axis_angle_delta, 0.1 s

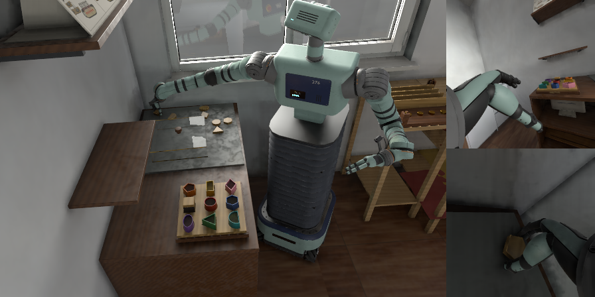R 113 -856 29, 0 0 -100, -46 -89 0, 58, tips 13 4 105, 20 74 105, 5 74 105. L 308 247 164, 27 -74 -62, -84 14 -53, 81, tips 13 10 103, 18 -89 104, 3 -90 105. Base. Camera 1291 274 1005, -67 -40 -63, -47 88 -6

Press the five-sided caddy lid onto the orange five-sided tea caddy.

right position: 0.0 0.0 -0.1; rotation: -0.96 0.26 -0.02 0.1; gripper: 3.6; thumb: 0.0 1.2 0.0; index: 0.0 -1.2 0.0; middle: 0.0 -1.2 0.0
left position: 0.0 0.0 0.0; rotation: -0.71 0.71 -0.03 0.1
